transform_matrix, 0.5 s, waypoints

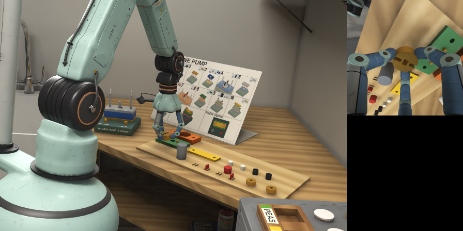R 393 37 71, 1 0 -100, 100 4 1, 34, tips 0 -24 146, 22 13 146, -21 13 146. Base. Camera -626 -762 558, 76 57 -31, 62 -78 7
matrix: -0.036 0.999 0.010 0.393 0.999 0.036 -0.002 0.037 -0.002 0.009 -1.000 0.071; gripper: 0.034; thumb: 0.000 -0.024 0.146; index: 0.022 0.013 0.146; middle: -0.021 0.013 0.146
base: 0.000 0.000 0.000

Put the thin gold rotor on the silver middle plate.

matrix: -0.209 0.978 0.001 0.424 0.978 0.209 0.002 0.154 0.001 0.001 -1.000 0.143; gripper: 0.019; thumb: 0.000 -0.001 0.135; index: -0.006 -0.003 0.129; middle: 0.008 -0.005 0.127
